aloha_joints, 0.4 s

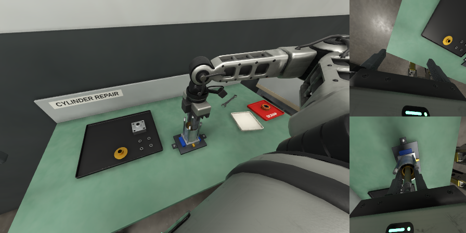R joints 103 72 -108 130 -90 83 -21, 331 -272 133, 0 0 -100, -98 21 0, 32. L joints -32 133 36 112 123 -75 42, 395 257 253, 0 0 -100, 0 -100 0, 110. Torso joints 452. Base. Head -33 45. Camera 108 -44 477, 59 -39 -71, -54 -84 0
[-0.553, 2.321, 0.634, 1.948, 2.140, -1.303, 0.732, 1.00, 1.804, 1.264, -1.883, 2.261, -1.572, 1.456, -0.371, 0.29, 0.452, 0.000, 0.000, 0.000, -0.575, 0.784]

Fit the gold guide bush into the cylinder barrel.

[-0.553, 2.322, 0.634, 1.947, 2.140, -1.303, 0.732, 1.00, 1.891, 1.266, -1.792, 2.256, -1.442, 1.576, -0.376, 0.29, 0.452, 0.000, 0.000, 0.000, -0.573, 0.784]
